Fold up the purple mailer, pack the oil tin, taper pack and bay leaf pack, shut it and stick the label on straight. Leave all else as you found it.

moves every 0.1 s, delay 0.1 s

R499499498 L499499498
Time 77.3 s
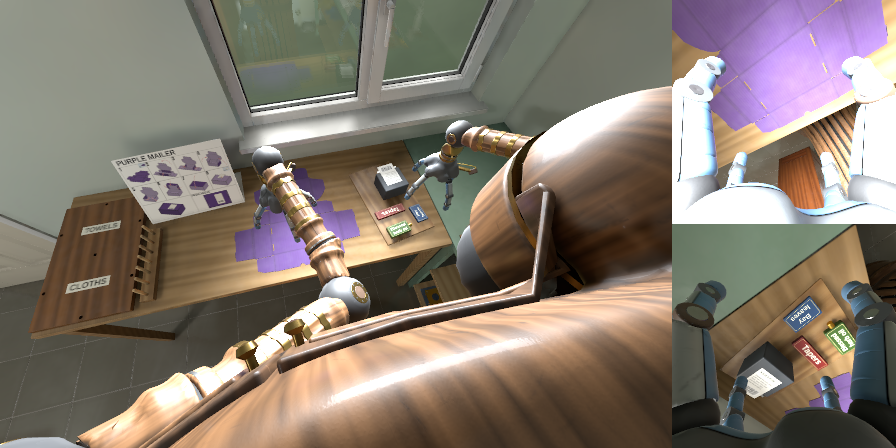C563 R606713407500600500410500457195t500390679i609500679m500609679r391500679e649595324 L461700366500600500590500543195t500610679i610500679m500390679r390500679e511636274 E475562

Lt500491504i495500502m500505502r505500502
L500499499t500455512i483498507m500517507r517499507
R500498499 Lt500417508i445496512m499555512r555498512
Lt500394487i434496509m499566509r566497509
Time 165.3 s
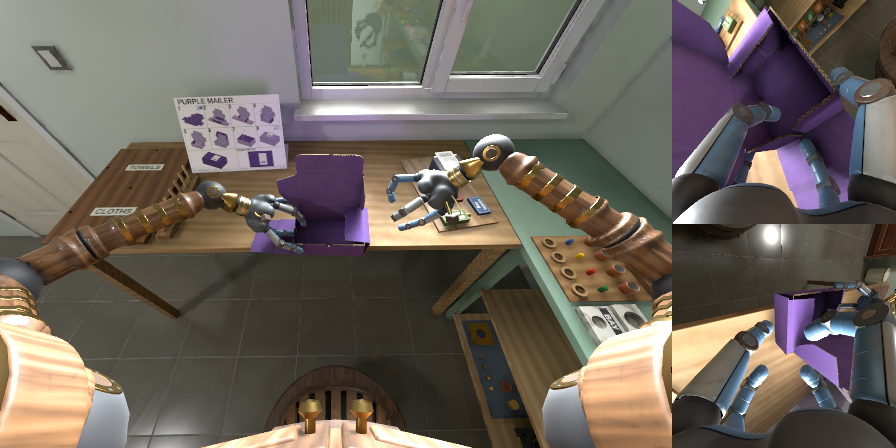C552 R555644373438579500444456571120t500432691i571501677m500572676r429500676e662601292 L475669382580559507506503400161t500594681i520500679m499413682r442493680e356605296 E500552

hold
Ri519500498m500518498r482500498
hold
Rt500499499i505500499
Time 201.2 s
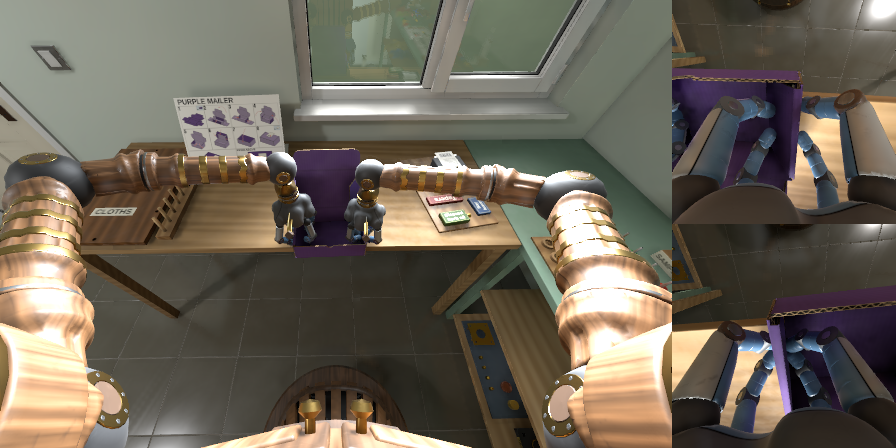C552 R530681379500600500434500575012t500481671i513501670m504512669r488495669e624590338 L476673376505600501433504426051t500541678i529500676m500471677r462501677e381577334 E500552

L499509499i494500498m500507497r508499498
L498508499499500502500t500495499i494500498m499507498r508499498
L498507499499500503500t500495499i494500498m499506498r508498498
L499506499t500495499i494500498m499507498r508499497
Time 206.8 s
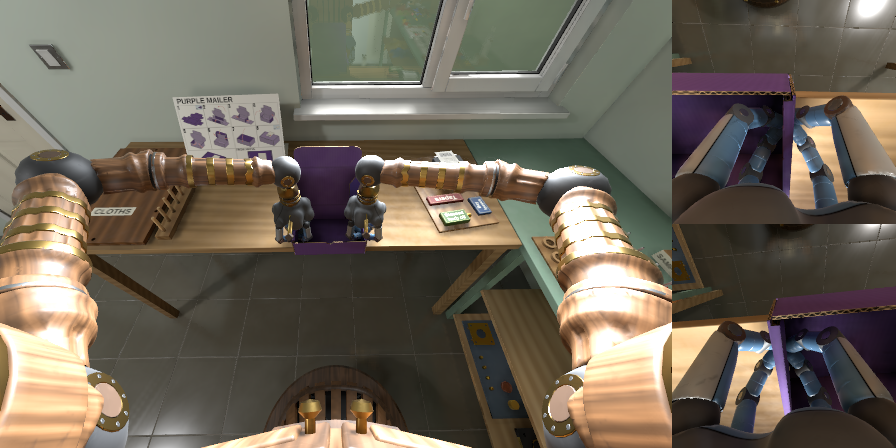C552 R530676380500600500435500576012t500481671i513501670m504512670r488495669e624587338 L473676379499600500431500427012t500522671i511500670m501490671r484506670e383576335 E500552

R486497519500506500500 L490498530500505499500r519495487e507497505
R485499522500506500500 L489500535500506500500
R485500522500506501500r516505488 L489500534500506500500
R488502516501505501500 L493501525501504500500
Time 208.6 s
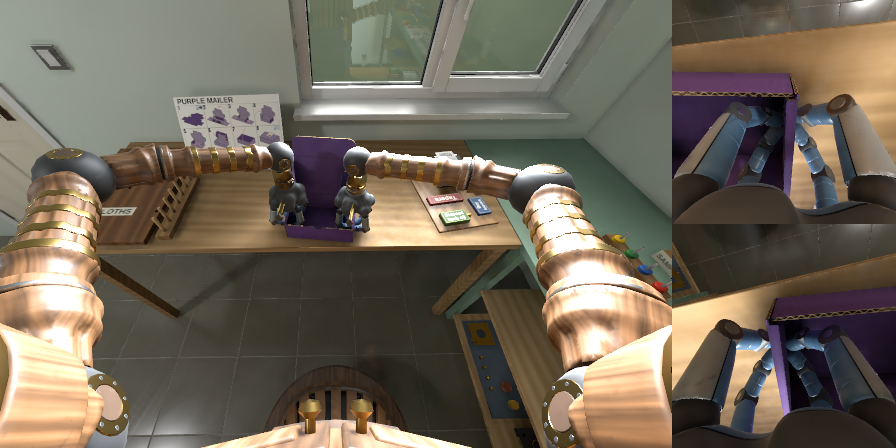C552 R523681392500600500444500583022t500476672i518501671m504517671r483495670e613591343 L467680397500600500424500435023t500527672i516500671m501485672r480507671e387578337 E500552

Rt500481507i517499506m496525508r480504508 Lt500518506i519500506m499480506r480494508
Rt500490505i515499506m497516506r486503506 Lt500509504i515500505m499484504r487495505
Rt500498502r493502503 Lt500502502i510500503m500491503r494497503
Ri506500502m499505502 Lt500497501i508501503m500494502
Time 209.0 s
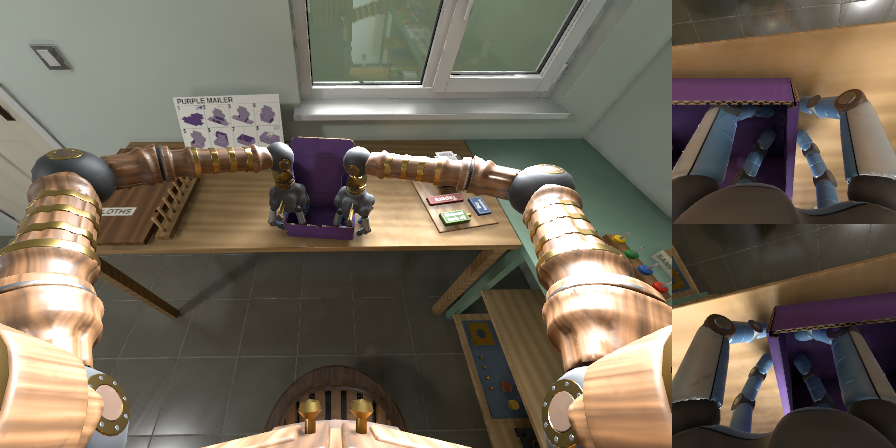C552 R522680392500600500445500583057t500460679i535500678m500536677r464499678e613591343 L467680397500600500424500435057t500541678i534499677m500465677r462500678e387578337 E500552

Ri505500502m499505502r498501501 Li508501503m500495502
Ri505500502m499505502 Lt500498500i508501502m499494502
Ri506500502m499505502 Li508501502
Rm499506503 Li508501502m499495502
Ri506500502 Li508502502
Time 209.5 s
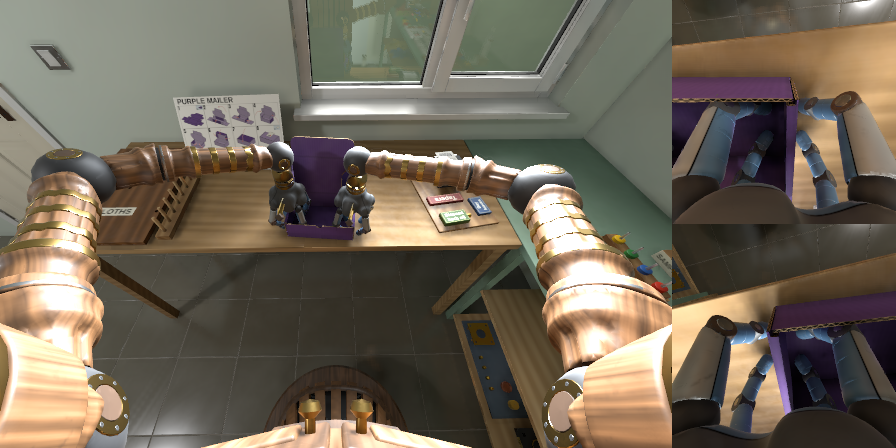C552 R522680392500600500445500583057t500461679i538500678m500537678r462500679e613591343 L467680397500600500424500435057t500539679i537499678m500462678r462500679e387578338 E500552

Lm499495502
Li508502502
Ri505500501m499506502 Lr499500500
Rm499507502
Li507502502m499495502
Ri503499502
Rm500507502 Li506502503
L501501498500501500500m499494502
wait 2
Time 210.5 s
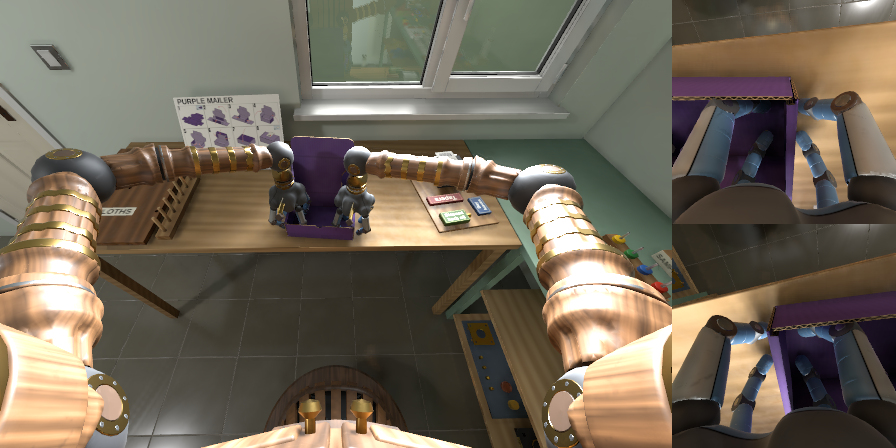C552 R522680392499600500445500583060t500461679i540500679m500540679r462500679e613591343 L467680397500600500424500435059t500539679i539500679m499460679r461500679e387578338 E500552

Ri502500501m500504502 Lm500496501
Lm501497501
Rm501503502
Lm501498501
hold
R500501499t500497500i504500500m501506501r496500500 L500500498t500502500i508502501m501496501r498500500
R500493501500498499500t500492500i511500500m501513501r491500500e497493503 L500493499
R500484502500496499500t500487500i518500500m500520500r486500500e496488505 L500483501
R500474504500494500500t500484500i516500499m500517499r483500500e497485505 L500474502i504500500m500501499
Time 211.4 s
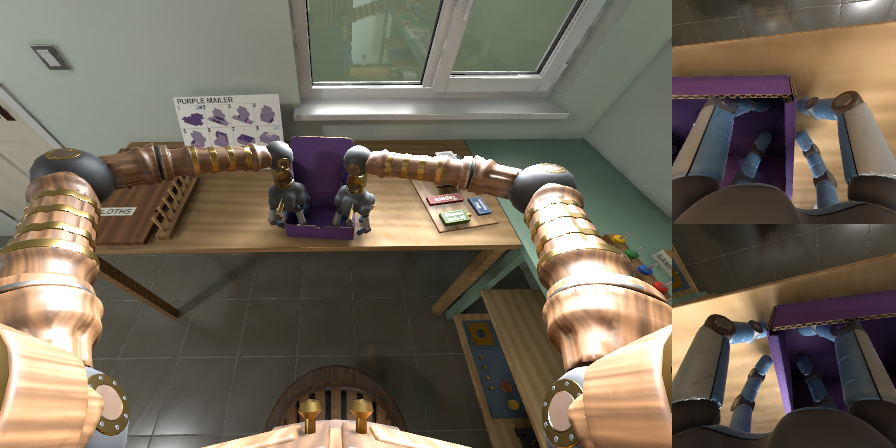C552 R522678392500600500443500582073t500455679i546500679m500548680r456500679e613588344 L467678397500600500424500435064t500540679i545502680m500456680r459500679e386576337 E500552

R500469503499493500500t500483500i519500499m500516498r482500500 L500469501500499500500i497499499m500503499
R500466499500494500500t500488500i517500499m500513499r487500500 L500466497i495498499
R500466492500496500500i514500499m499510499 L499466491i495499499e497481499
R503469480501498501500m499505499 L496470480501500499500e486481491
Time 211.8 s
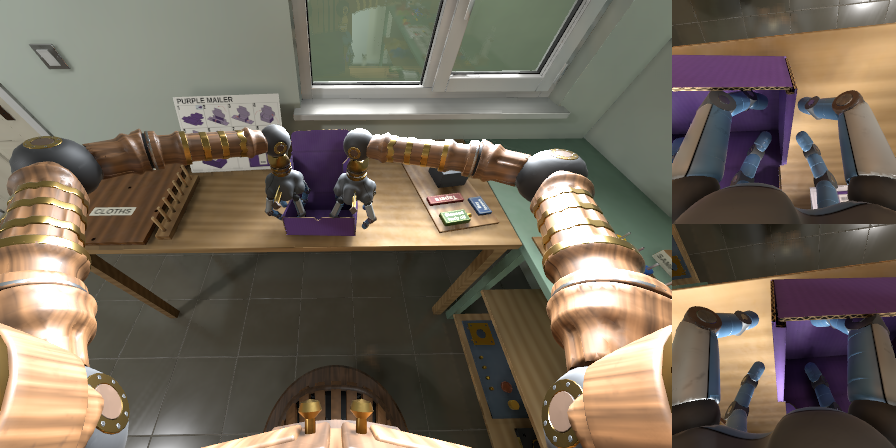C552 R522664393500600500436499576111t500437679i568500678m500567679r437500679e615580344 L467664397501600500424501435062t500541679i543500679m500459679r459500679e384568336 E500552

R505474468502499504500t500499500i498500500m500498500 L491474469502500496500e473488481
R511479458503500506500i494500501m500495501 L484479461502500493500i499500500e461497469
R517482455504500507500i493500501 L477482460503500492500e457500460
R527486463503500505500 L469486470501500492500e459503459
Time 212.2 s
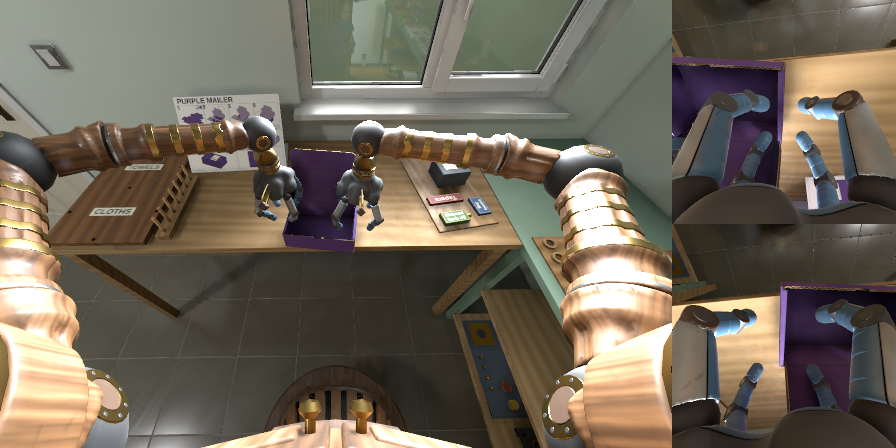C552 R524654381495600504435493575112t500436679i569500678m500567679r436500679e625578339 L463654385506600503425507435062t500541679i542500679m500459679r459500679e372564327 E500552

R537489475m500499500 L462488484498500493500e465504461
R549492488 L456489497496500494500e472504466
R559495498498499499500 L453491504495501495500e479505472
R562498508497497498500 L462492505496501496500e487504481
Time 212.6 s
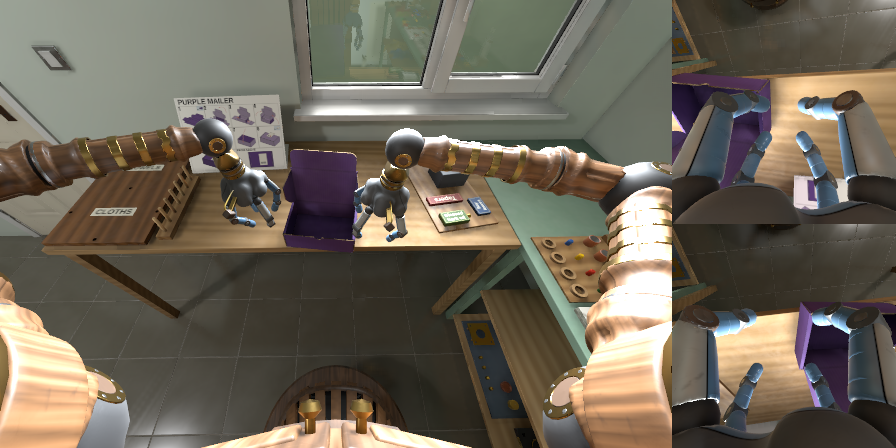C552 R544649370490599507435488575110t500435679i565500679m500565679r436500679e649576321 L444648378517598502426515435062t500541679i541500679m500459679r459500679e354565306 E500552

R561502515497495497500 L475495503497500498500e492501489
R560505522498495497500 L487497501
R558507525499495497500e514494483
R558507525499494497500e510494487 L501500499500500500500
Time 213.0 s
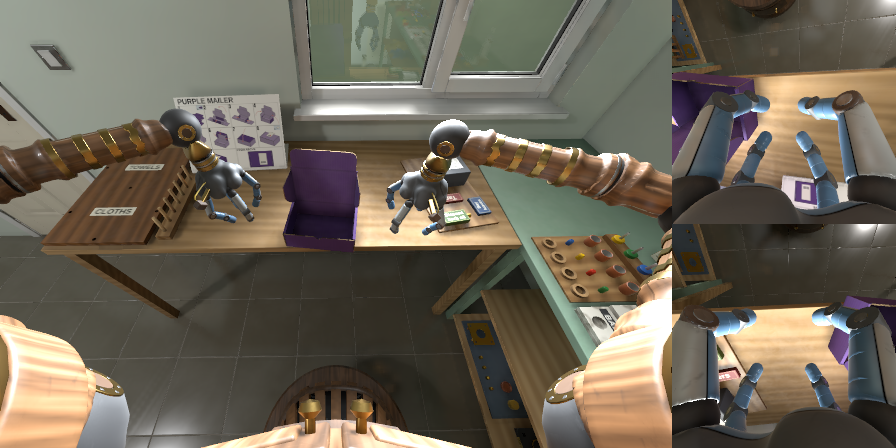C552 R570650378493600503429493570110t500435679i565500679m500565679r436500679e658573310 L434646379521598498426515435062t500541679i541500679m500459679r459500679e351565302 E500552

R557506525499494497500e507498490
R557506525500494497500e506499491 L500499499
R556507525500494497500e502499497
R554506524500495497500e500500500
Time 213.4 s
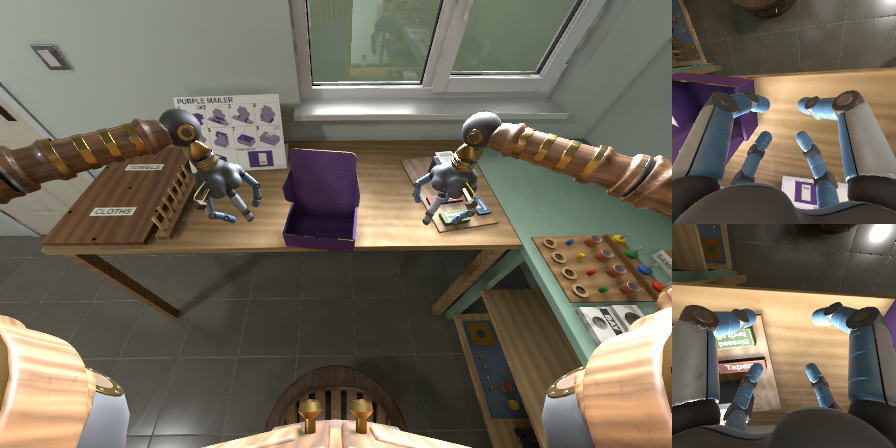C552 R596653389496600501422496563110t500435679i565500679m500565679r436500679e662572305 L434646379521598498426515435062t500541679i541500679m500459679r459500679e351565302 E500552

R549506522500495497500e499499502
R537504516500496497500
R523502510
R510500505
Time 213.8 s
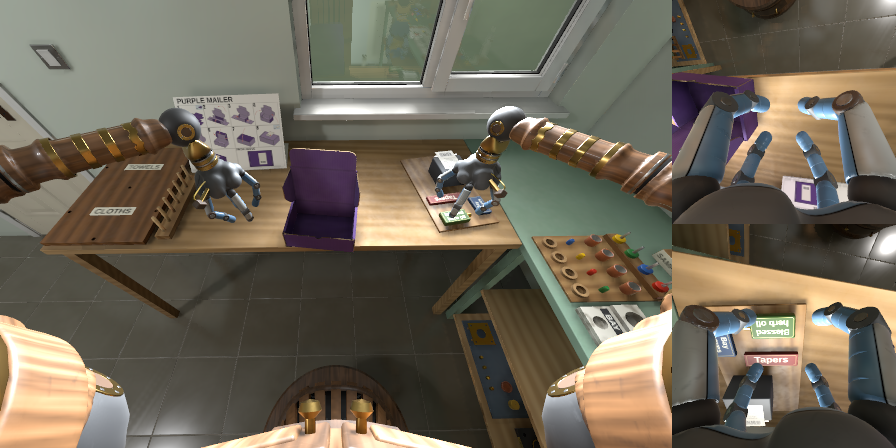C552 R615655398499600499418500557110t500435679i565500679m500565679r436500679e662572305 L434646379521598498426515435062t500541679i541500679m500459679r459500679e351564302 E500552

R502499501501500499500
hold
hold
R500500499
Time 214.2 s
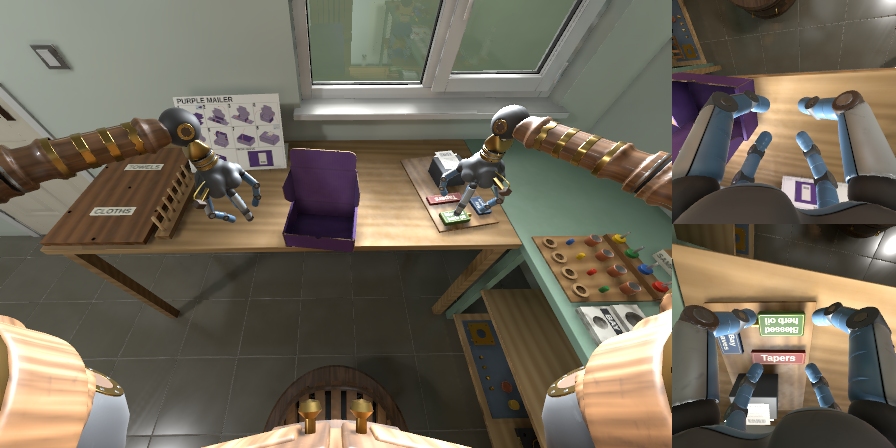C552 R617655399500600500418500557110t500435679i565500679m500565679r436500679e662572305 L434646379521598498426515435062t500541679i541500679m500459679r459500679e351564302 E500552

hold
L499499499
hold
hold
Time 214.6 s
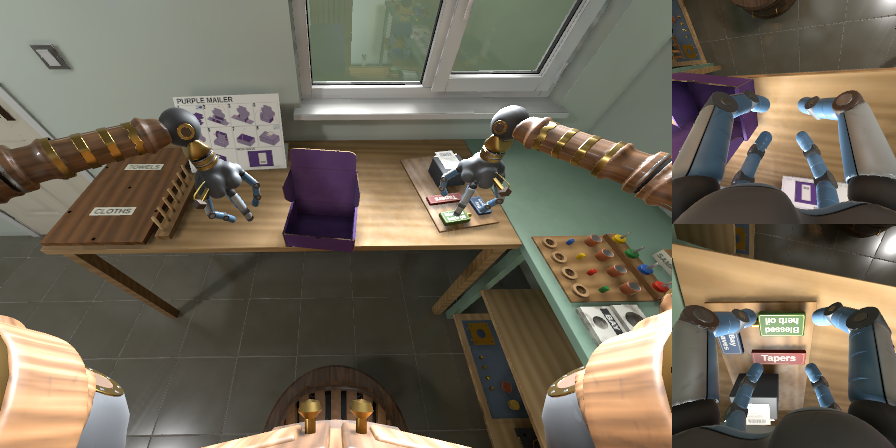C552 R617655399500600500418500557110t500435679i565500679m500565679r436500679e662572305 L434646379521598498426515435062t500541679i541500679m500459679r459500679e351564302 E500552

hold
R500508499 L506502492502500501500
R501517499500499500500 L513506484505500502500
R502525499 L522512474509500504500
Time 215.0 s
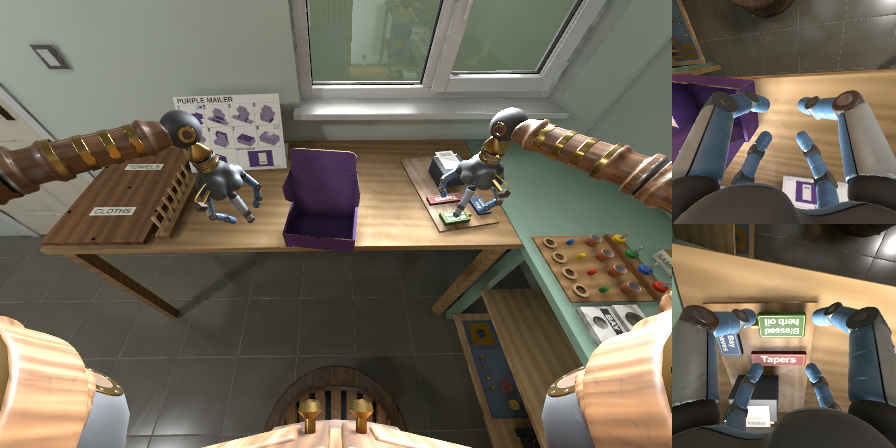C552 R617659399500600500417500556110t500435679i565500679m500565679r436500679e662574305 L437647376519598502426516435062t500541679i541500679m500459679r459500679e350565301 E500552

R503530499e495516504 L531517464512500505500e498501500
R501530499e495514504 L537520458513500505500
R500526499 L539521456514500506500
R500522499 L539522456514500506500
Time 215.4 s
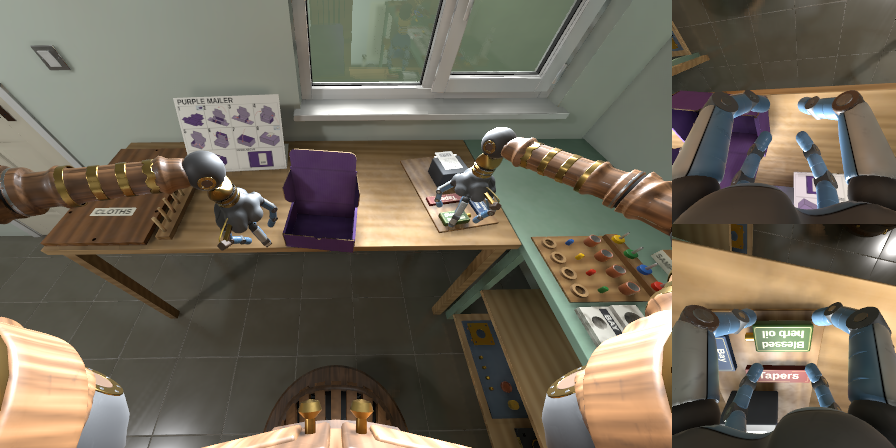C552 R618673399500600500417500556110t500435679i565500679m500565679r436500679e660581306 L452657360510597521424522439062t500541679i541500679m500459679r459500679e351567303 E500552

R499517499 L539521460513500505500
R499509499 L539521471511500504500
R500502499 L540521483509500502500
L539522495507500501500
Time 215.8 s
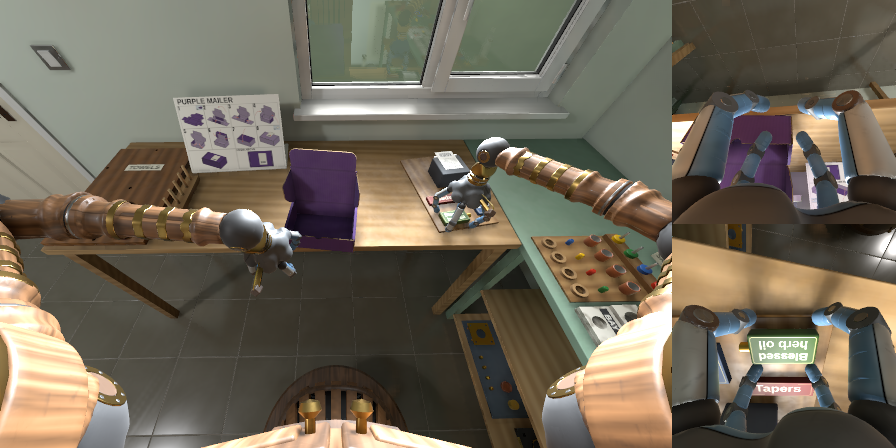C552 R618678399500600500417500556110t500435679i565500679m500565679r436500679e659584306 L469666348505592538423528443062t500541679i541500679m500459679r459500679e364583317 E500552

L538521504505500500500
L538520507504500500500e538528527
L536520506504500500500e538524524
L529516505504500499500e529519516
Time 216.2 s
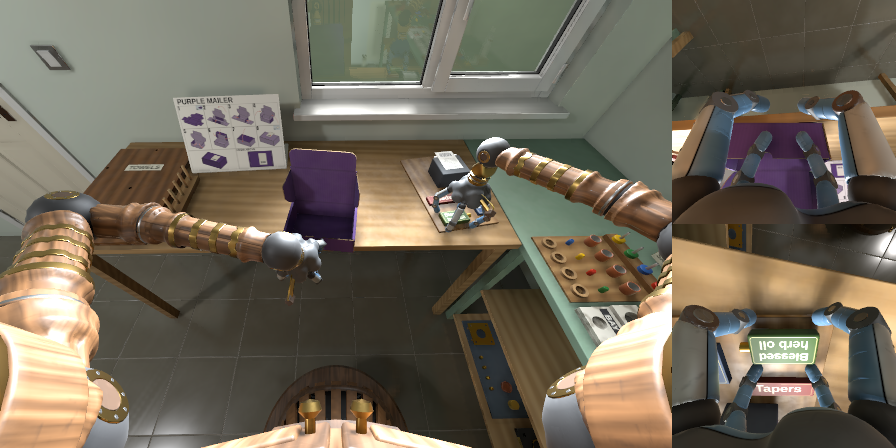C552 R618678399500600500417500556110t500435679i565500679m500565679r436500679e659584305 L486676351504590544423531445062t500541679i541500679m500459679r459500679e381596329 E500552

L520510503503500499500e520513510
L509505501
hold
hold
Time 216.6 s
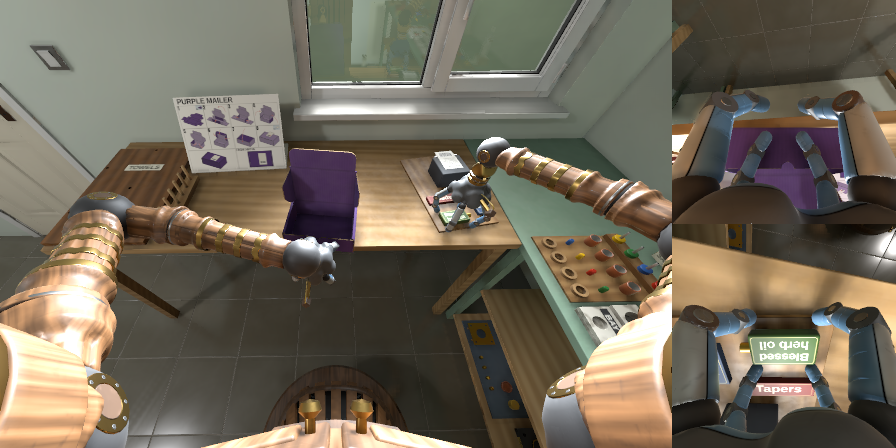C552 R617678399500600500417500556110t500435679i565500679m500565679r436500679e659584305 L492678352505588547423533446062t500541679i541500679m500459679r459500679e387600332 E500552

hold
hold
hold
Rt500505500i495500500m500495500r505500500
hold
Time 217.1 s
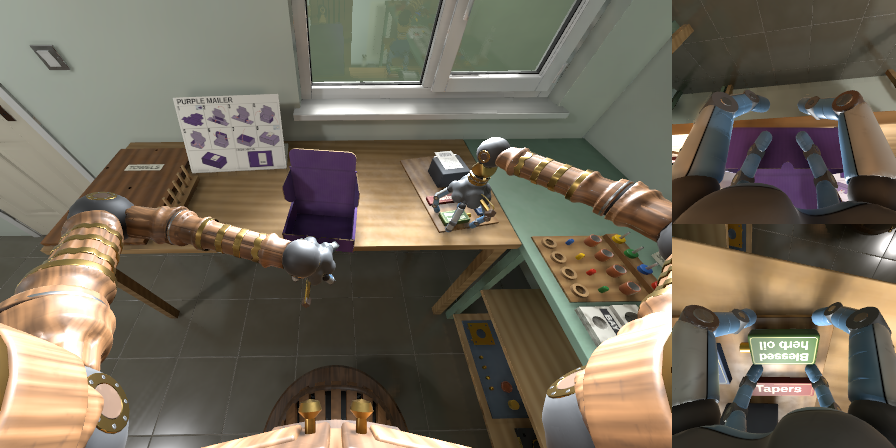C552 R618678399500600500417500556108t500436679i564500679m500564679r437500679e659584305 L492678352505588547423533446062t500541679i541500679m500459679r459500679e387600332 E500552

Rt500505500i495500500m500495500r505500500
Rt500505500i495500500m500495500r505500500
Rt500505500i495500500m500495500r505500500
Rt500505500i495500500m500494500r505500500
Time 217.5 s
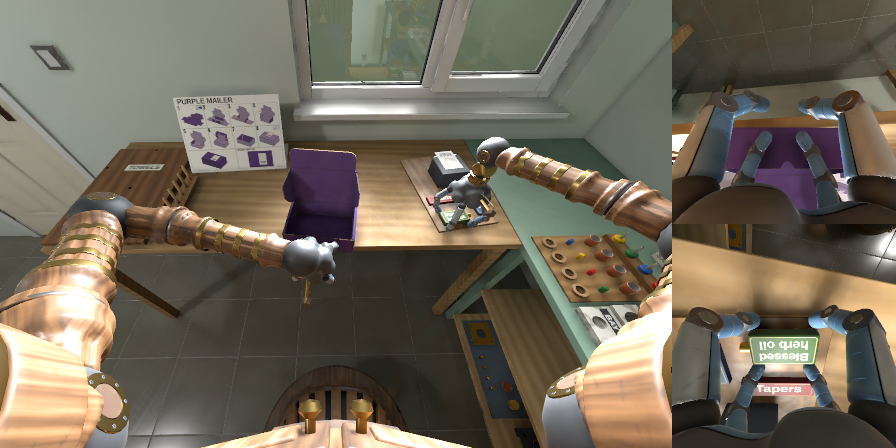C552 R618678399500600500417500556095t500443679i558500679m500558679r443500679e659584305 L492678352505588547423533446062t500541679i541500679m500459679r459500679e387600332 E500552

Rt500505500i495500500m500494500r505500500
Rt500505500i495500500m500494500r505500500
Rt500505500i495500500m500494500r505500500
Rt500501500i495500500m500499500r501500500
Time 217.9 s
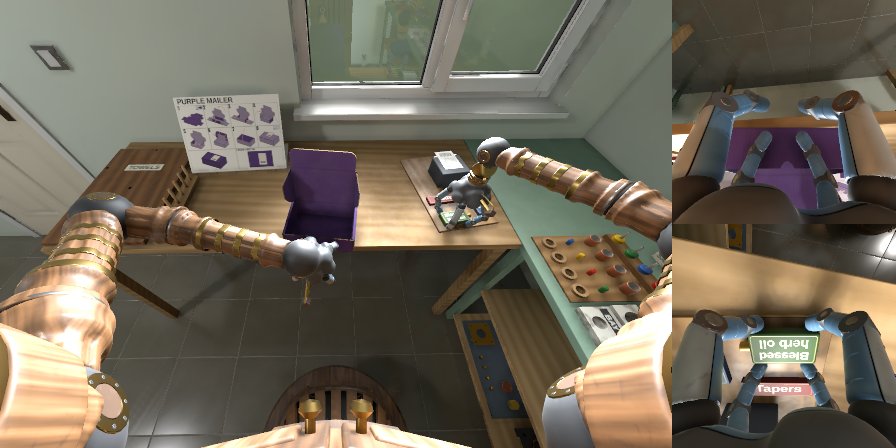C552 R618678399500600500417500556083t500449679i552500679m500552679r448500679e659584305 L492678352505588547423533446062t500541679i541500679m500459679r459500679e387600332 E500552

Rt500501499i498500499m500498499r502500499
Rt500505499i494500498m501492498r507499498
Rt500509498i489500497m501487497r513499497
Rt500510497i487501496m501485496r515499496
hold
Ri489504497m503489497r512496497
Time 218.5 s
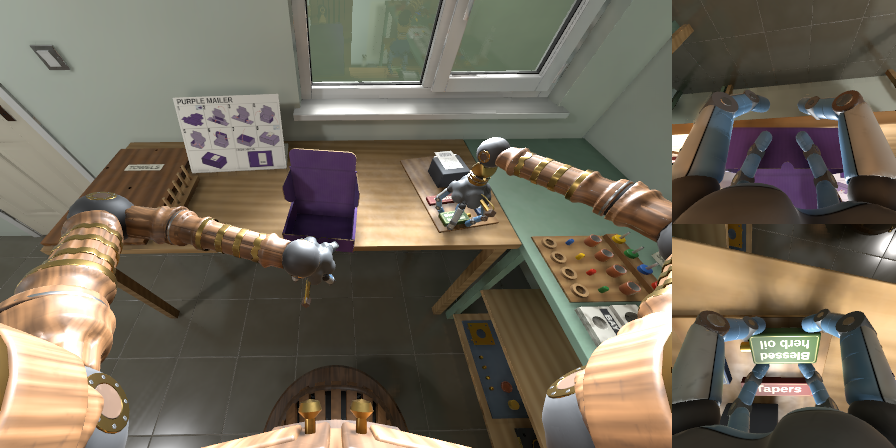C552 R618678399500600500417500556076t500452678i548498678m498547678r451503678e659584305 L492678352505588547423533446062t500541679i541500679m500459679r459500679e387600332 E500552

Ri491505498r510494497
Ri491506498m505489497r510493497
hold
Ri491507498r510492497
hold
Rm506489497r510490497
hold
Ri491508497r510490497
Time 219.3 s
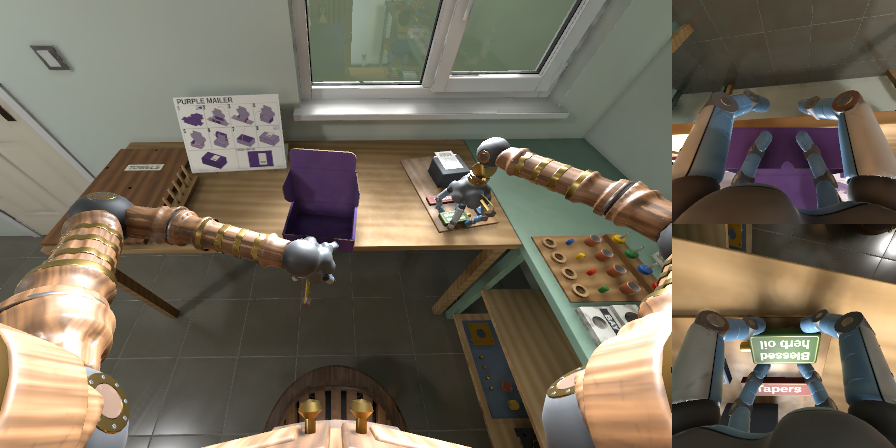C552 R618678399500600500417500556077t500451678i547498678m497547678r452502678e659584305 L492678352505588547423533446062t500541679i541500679m500459679r459500679e387600332 E500552

hold
Ri491509497m507490497
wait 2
Rm508489497
R498498499
hold
Ri491509497m509489496
R499498499
hold
R499496499 L499499500
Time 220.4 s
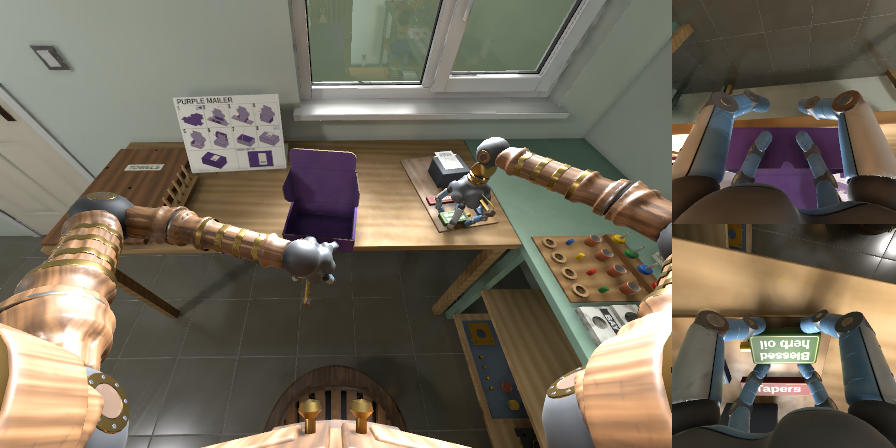C552 R617678399500600500417500556077t500451678i547498678m497547678r452502678e659584305 L492678352505588547423533446062t500541679i541500679m500459679r459500679e387600332 E500552

R499488499 L500499508
R499477499 L501499516
R498464499e501480504 L501500518
R495454499e501475504 L501499518
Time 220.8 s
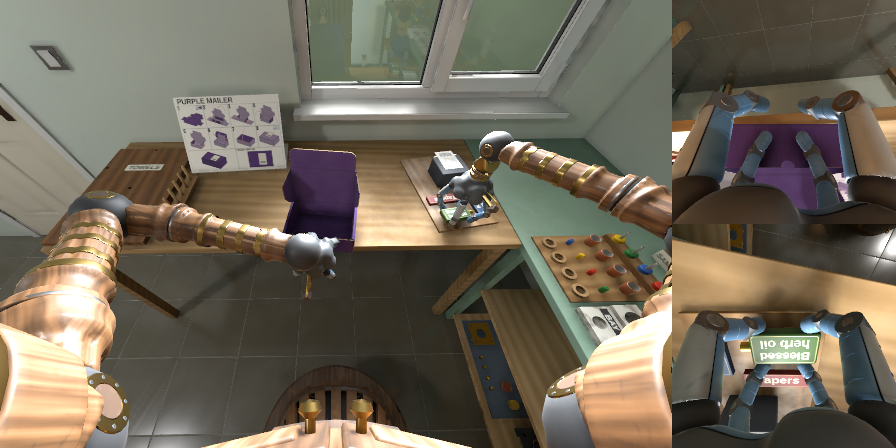C552 R617668399500600500417500556077t500451678i547498678m498547678r452502678e660579305 L493679358505588546423533446062t500541679i541500679m500459679r459500679e387599333 E500552

R488452498e499476506 L501499518
R480456496e497477508 L501499517
R468467489499502500500 L499498512
R456479483499504500500 L495496504
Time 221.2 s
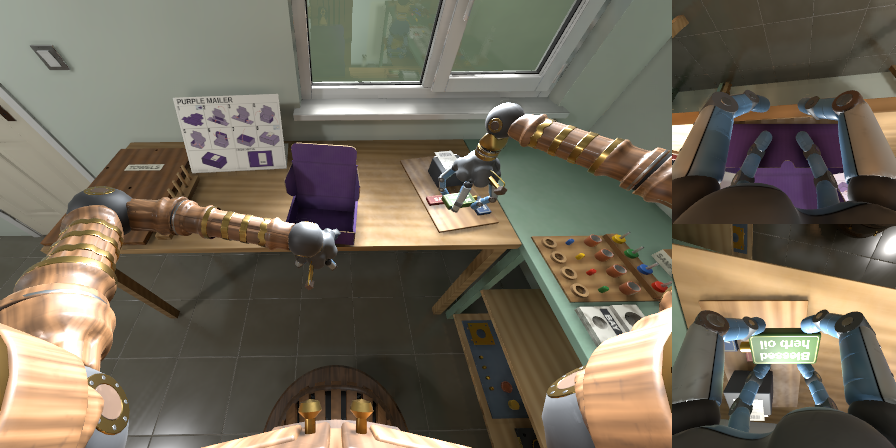C552 R608650397500600500418500558077t500451678i547498678m498547678r452502678e660569306 L493678365505588546423533445062t500541679i541500679m500459679r459500679e387597334 E500552

R445491475500506500500e491498513 L486493491498500500500
R437498469500507500500e490501514 L476489482496500500500
R434500466500508500500e486503519 L466483483495500500500
R433501466499508501500e482506523 L458478489493500501500e463470479
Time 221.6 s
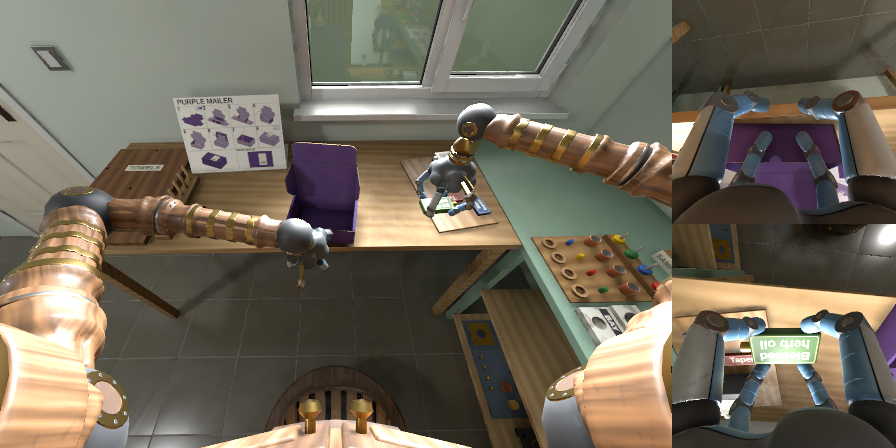C552 R582648384501600501425500566077t500451678i547498678m498547678r452502678e656568312 L483673360505591542423530444062t500541679i541500679m500459679r459500679e377592328 E500552

R433502467499508501500e478508526 L451473493491500501500e458461472
R434501468499508501500e473506530 L448469497490500501500
R434503469499507501500e469508532 L449471502488501500500
R434502474499506501500e463508535 L452473511488501498500
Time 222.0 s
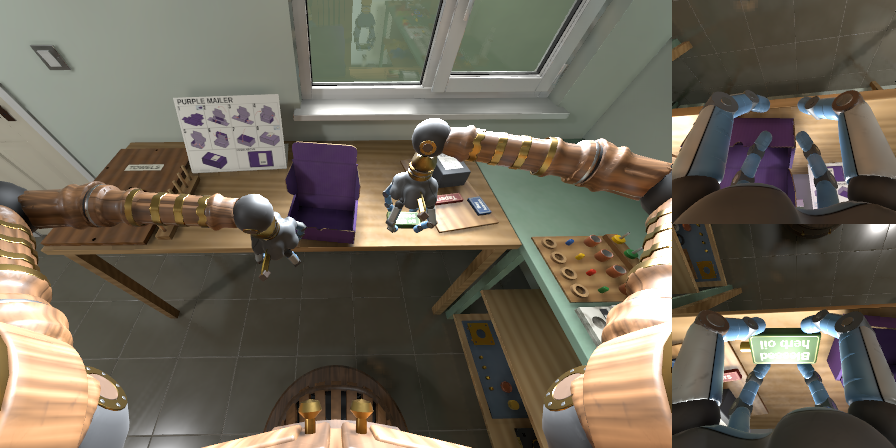C552 R553650370501600500434500575077t500451678i547498678m498547678r452502678e646571324 L462662358504596528422521441062t500541679i541500679m500459679r459500679e360574314 E500552

R434502485500505501500e454510538 L456475524487501495500
R435503498500503500500e449509538 L460476535486501493500e484485480
R438504509e447508535 L463476540486501492500
R441504514e445506531 L466479538488501492500
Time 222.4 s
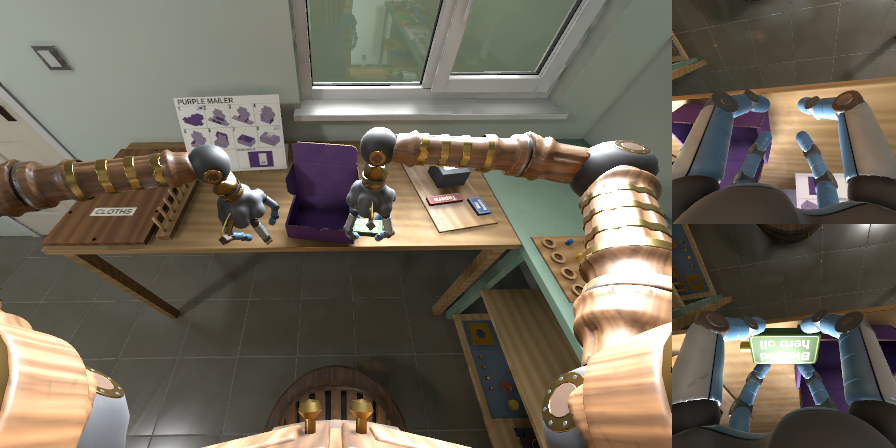C552 R524652369501600500438501578077t500451678i547498678m498547678r452502678e624574341 L444651371514599508423516438062t500541679i541500679m500459679r459500679e352565304 E500552

R444503516e446506526 L474483528491501494500
R449503519e449506521 L484489517494500496500
R461504527e458504515 L494494508
R473505534e467504510 L500497501500500500500
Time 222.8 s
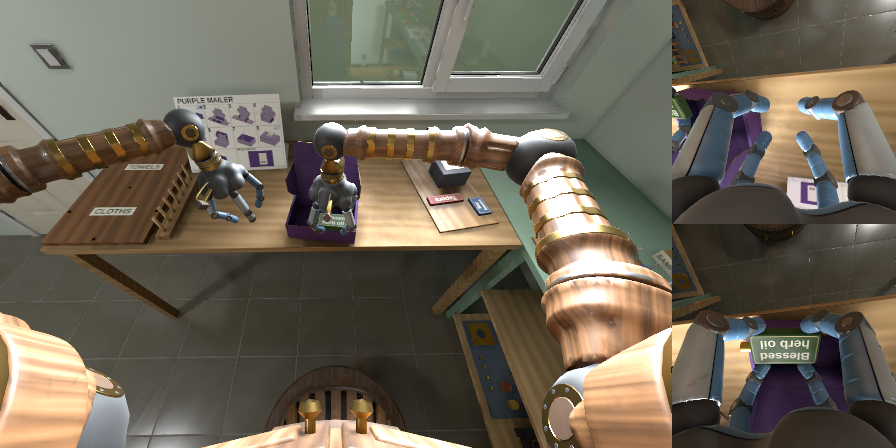C552 R502654378501600499438502578077t500451678i547498678m498547678r452502678e602575351 L436646380521598498424515437062t500541679i541500679m500459679r459500679e353565303 E500552

R484504532e476505506
R491503525e483503504
R497501513
R501499504501500501500
